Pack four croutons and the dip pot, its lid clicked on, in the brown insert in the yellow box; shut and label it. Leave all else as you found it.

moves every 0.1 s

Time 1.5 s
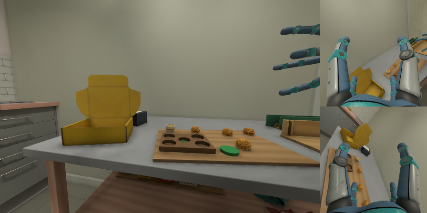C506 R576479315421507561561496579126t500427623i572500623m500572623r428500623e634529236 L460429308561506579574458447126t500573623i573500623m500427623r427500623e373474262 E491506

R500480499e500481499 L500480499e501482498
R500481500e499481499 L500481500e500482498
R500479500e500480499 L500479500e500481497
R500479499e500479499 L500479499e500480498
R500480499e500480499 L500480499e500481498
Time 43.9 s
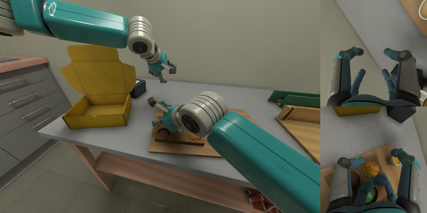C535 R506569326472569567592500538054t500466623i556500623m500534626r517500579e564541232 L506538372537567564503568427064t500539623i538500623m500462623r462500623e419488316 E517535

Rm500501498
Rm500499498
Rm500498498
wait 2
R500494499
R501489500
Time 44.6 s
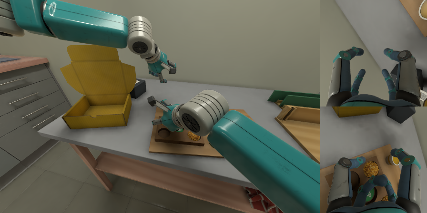C535 R506568326472569567592500538053t500467623i556500623m500533623r517500579e564541232 L506538372537567564503568427064t500539623i538500623m500462623r462500623e419488316 E517535

R506483503500501500500e507496506
R513479506500502500500
R525483512500504500500
R534489517501506500500
R539495520501508501500
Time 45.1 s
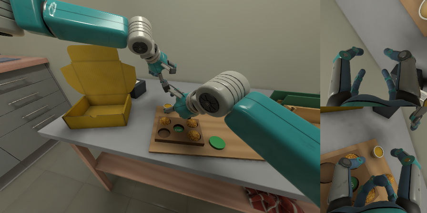C535 R519560332477568570595500531053t500467623i556500623m500533623r517500579e569538235 L506538372537567564503568427064t500539623i538500623m500462623r462500623e419488316 E517535

R542499521501510501500
R541500520501510500500
R536500518501509500500e511495506
R525499513501507500500
R516499508501504500500
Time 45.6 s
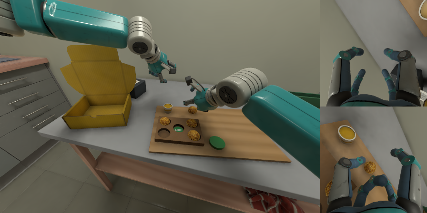C535 R538561342488567573599500516053t500467623i556500623m500533623r517500579e574536238 L506538372537567564503568427064t500539623i538500623m500462623r462500623e419488316 E517535

R507499503
hold
hold
R499505502
R498512504
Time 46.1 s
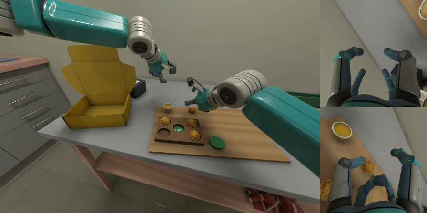C535 R539563343488567574599500515053t500467623i556500623m500533623r517500579e575536238 L507538372537567564503568427064t500539623i538500623m500462623r462500623e419488316 E517535

R497518505
R498522505
R499518503
R499510500
R500504499
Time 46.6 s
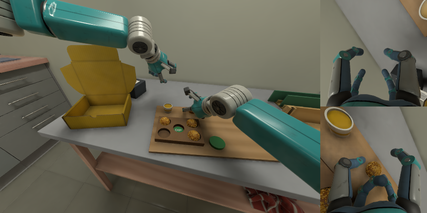C535 R539572345488567574599500515053t500467623i556500623m500533623r517500579e572536239 L506538372537567564503568427064t500539623i538500623m500462623r462500623e419488316 E517535

hold
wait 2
Rt500510500m500495501
hold
Rt500509500m500495501
Rm500495501
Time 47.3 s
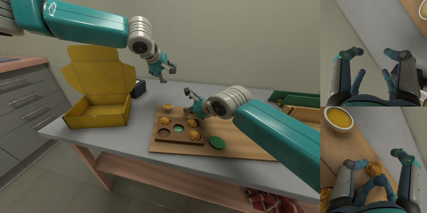C535 R539572345488567574599500515039t500476623i556500623m500529624r517500579e572536239 L506538372537567564503568427064t500539623i538500623m500462623r462500623e419488316 E517535

Rt500502500m500495501
Rm500495501
Rm500495501
Rm500495501
Rt500501499m500495500
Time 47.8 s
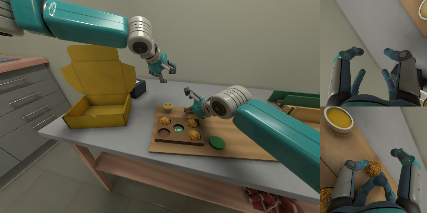C535 R539572345488567574599500515033t500478623i556500623m500524626r517500579e572536239 L506538372537567564503568427064t500539623i538500623m500462623r462500623e419488316 E517535

Rt500502499m500493499
Rt500503499
Rt500504499
Rt500505499
R499494499t500506499
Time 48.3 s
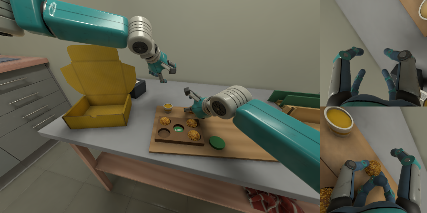C535 R539572345489567574599500515031t500478623i556500623m500523627r517500579e572536239 L506538372537567564503568427064t500539623i538500623m500462623r462500623e419488316 E517535

R499487499
R497476496e505498502
R492469491500499500500
R482474481499496499500
R472482471499493499500
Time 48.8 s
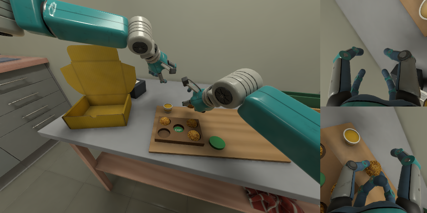C535 R533560339486568572598499520030t500479624i556500623m500523627r517500579e573536238 L506538372537567564503568427064t500539623i538500623m500462623r462500623e419488316 E517535

R466490465499491500500e497509486
R463496462498490500500e497509486
R462498461498489499500e495509486
R462498461498489499500e493508486
R466502466498491500500e492507487
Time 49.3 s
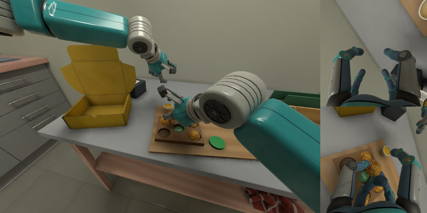C535 R512559318473570566592500538030t500480624i556500623m500523627r517500579e570541230 L507538372537567564503568427064t500539623i538500623m500462623r462500623e419488316 E517535

R473505472499493500500e493506488
R482506482500496500500e495504491
R491506490500498500500
R497503496
hold
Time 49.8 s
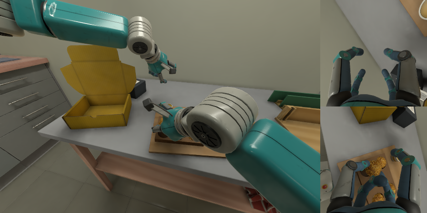C535 R505563312470571564590500543030t500480624i556500623m500523627r517500579e568543226 L506538372537567564503568427064t500539623i538500623m500462623r462500623e419488316 E517535

R500499500
hold
R500499499
R500503498
R499508498
R499511498
R499512498
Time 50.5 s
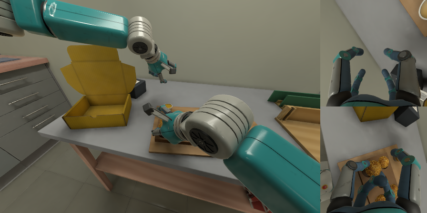C535 R505566311470571564590500543030t500480624i556500623m500523627r517500579e567544224 L506538372537567564503568427064t500539623i538500623m500462623r462500623e419488316 E517535

R500510499
R500506499
hold
hold
hold
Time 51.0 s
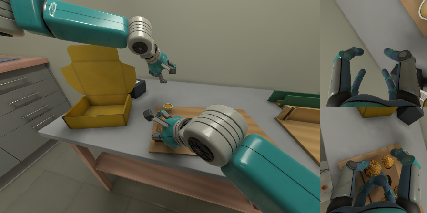C535 R505570311470571564590500543030t500480624i556500623m500523627r517500579e567545223 L507538372537567564503568427064t500539623i538500623m500462623r462500623e419488316 E517535

Rt500491499m500507500
Rt500494498m500506500
Rt500494498
Rt500490500m500505499
Rt500493501m500505499
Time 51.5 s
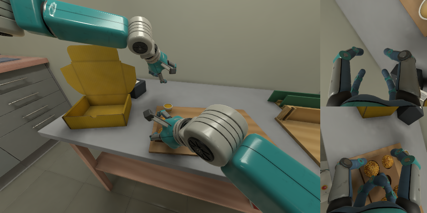C535 R505569311470571564590500543048t500469622i556500623m500530626r517500579e567545223 L506538372537567564503568427064t500539623i538500623m500462623r462500623e419488316 E517535

Rm500505499
Rm500505499
hold
Rm500502498
Rm500500498
Rm500499498
Rm500498499
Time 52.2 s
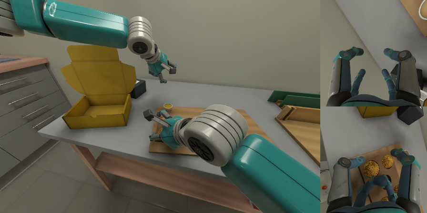C535 R505569311470571564590500543054t500466623i556500623m500534623r517500579e567545223 L506538372537567564503568427064t500539623i538500623m500462623r462500623e419488316 E517535

Rt500504500i496500500m500495499r491500520
R500494499i488500500m500495500r457500544
R501487499t500504500i488500500m500495500
R507477499t500504500i488500500m500495500
R515469499t500504500i488500500e513496507
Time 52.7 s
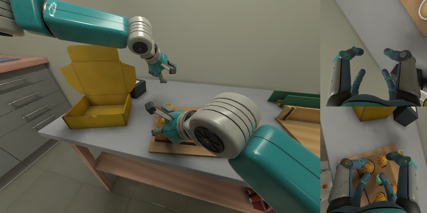C535 R507562311469571564590500543042t500472623i543500623m500527623r478500622e568544224 L507538372537567564503568427064t500539623i538500623m500462623r462500623e419488316 E517535

R527468498i488500500e522496506
R538470497i488500500e528496501
R545476496i488500500e532496496
R549481497t500503499i497500499m500494499r505500499e535494492
R550485497t500500501i497500500m500499500r499500500e536493490
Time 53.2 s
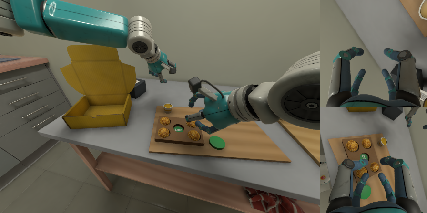C535 R530549309470571564590500543035t500475622i529500623m500524623r476500623e584542223 L506538372537567564503568427064t500539623i538500623m500462623r462500623e419488316 E517535

R551485496t500501500i496500499m500498499r502500499e536491488
R551486496t500499500i496500500m500503500r498500500e536490487
R550486496500499499500t500499500m500502501
R543488497502496496500m500502501r498500501
R536490497504493493500
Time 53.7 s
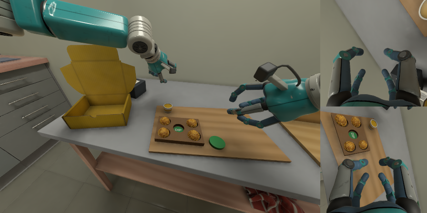C535 R556542307470571564588495547038t500474623i526500623m500526623r475500623e603535217 L506538372537567564503568427064t500539623i538500623m500462623r462500623e419488316 E517535

R527492498506489489500
R519494498508486485500 L501499497499499500500
R516495499509484483500 L505501490496497500500
R516496498509483483500 L511503480493493501500
R517496498508484484500 L519506469489489501500
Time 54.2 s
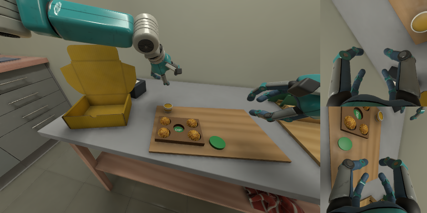C535 R567539306471570566566464566038t500474623i525500623m500526623r474500623e616526213 L510540366532572561508562422064t500539623i538500623m500462623r462500623e422489316 E517535

R517495498508484484500 L524509461485486501500
R516495498509484483500 L526511456483484502500e538507498
R516495498509484483500 L526511455483484502500e539507496
R516495498508484483500 L526510455483484502500e540507494
R516495498508484482500 L526510456483484502500
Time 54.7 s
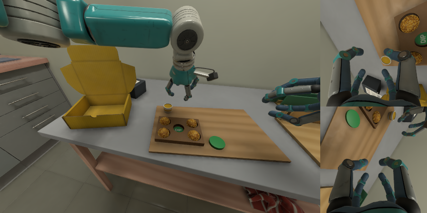C535 R576537306473568568527438573038t500474623i525500623m500526623r474500623e626515209 L523547342513590541532536412064t500539623i538500623m500462623r462500623e442493314 E517535

R516495498508484482500 L526510456483484502500
R516495498508484483500 L526511456483483502500
R516495498508484483500 L526511456483483501500
R516495498508484482500 L526512456483484501500
R516495499508484482500 L524513460484486501500
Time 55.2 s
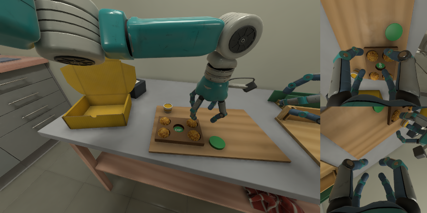C535 R585535305475567570482426564038t500474623i525500623m500526623r474500623e634503205 L537554317502599512558509419064t500539623i538500623m500462623r462500623e462500305 E517535

R516496498508484482500 L520514466487488501500
R516495498508484482500 L513513477491491501500
R516495498507484482500 L507511487495495500500
R516495499507484482500 L502506495
R516495498508485482500 L500501499
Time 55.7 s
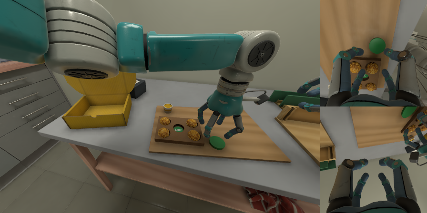C535 R594533304476565572440432542038t500474623i525500623m500526623r474500623e638491202 L542561308500600500567500425064t500539623i538500623m500462623r462500623e471504298 E517535

R515495498508486482500
R514495498506486483500
R510496499504490488500
R507497499503494493500
R503498499502497496500
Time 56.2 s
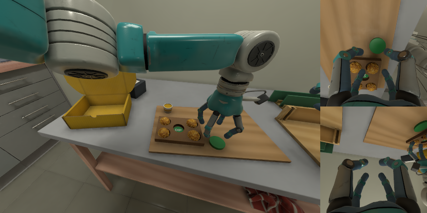C535 R600531304478564573419445523038t500474623i525500623m500526623r474500623e640483200 L542561308500600500566500425064t500539623i538500623m500462623r462500623e470504298 E517535

hold
hold
hold
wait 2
L499498498
hold
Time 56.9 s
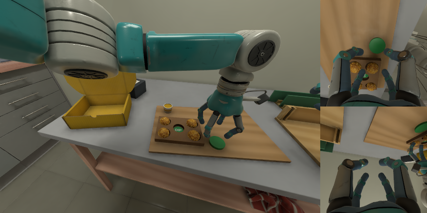C535 R600531304478564573419446523038t500474623i525500623m500526623r474500623e640483200 L542560307500600500566500425064t500539623i538500623m500462623r462500623e470504298 E517535

L500498499
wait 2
B500500499
B500500490
B500500477
B500500470
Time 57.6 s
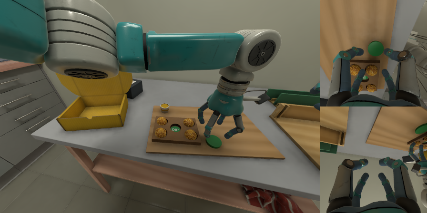C535 R600532304478564573419446523038t500474623i525500623m500526623r474500623e640483201 L542560307500600500566500425064t500539623i538500623m500462623r462500623e469504297 E517535

R500498497 B500498477
R500499499
hold
hold
hold
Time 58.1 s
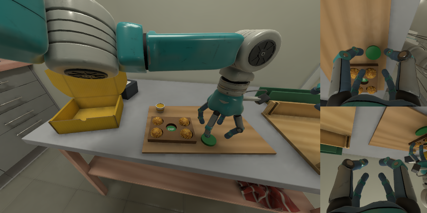C535 R600532304478564573419446523038t500474623i525500623m500526623r474500623e640483199 L542560307500600500566500425064t500539623i538500623m500462623r462500623e470504298 E517535

hold
hold
L500505499 B500500500
L499511499
L499519499
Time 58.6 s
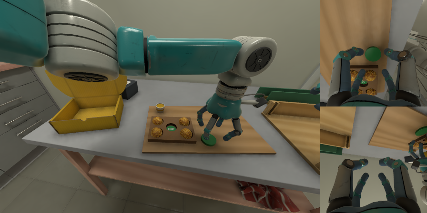C535 R600532304478564573419446523038t500474623i525500623m500526623r474500623e640483199 L542564308500600500566500425064t500539623i538500623m500462623r462500623e471505297 E517535

L499525500
L499523500
L500516499
L500510499
L500506499
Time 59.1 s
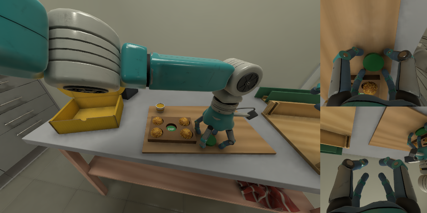C535 R600532304478564573419446523038t500474623i525500623m500526623r474500623e640483200 L542573308500600500566500425064t500539623i538500623m500462623r462500623e472509294 E517535

hold
hold
Lt500495500i496500500m500504500r504500500
Lm500505500r505500500
Lt500495500
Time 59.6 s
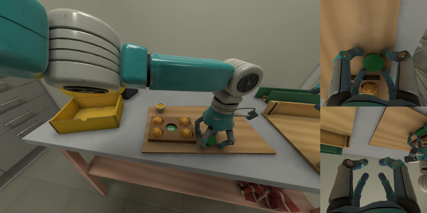C535 R600532304478564573419446523038t500474623i525500623m500526623r474500623e640483200 L542573308500600501566500425060t500536623i537500623m500462623r463500623e472509294 E517535

Lt500494500i495500500m500505500r505500500
Lm500505500r505500500
Lt500494500i496500500r505500500
L498504500t500494499i496500500m500500501r505500500
Li496500500r505500500
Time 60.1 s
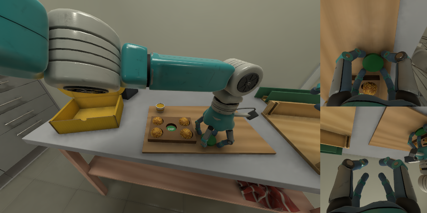C535 R600532304478564573419446523038t500474623i525500623m500526623r474500623e640483200 L542573308500600500566500425052t500530623i532500623m500464623r469500623e472509294 E517535

Lt500494499i496500500r505500500
Lt500496500i496500500m500499500r505500500
Lt500496500i496500500
Lt500501500i499500500m500501500r501500500
Lt500497499i494500499m500507499r507500498
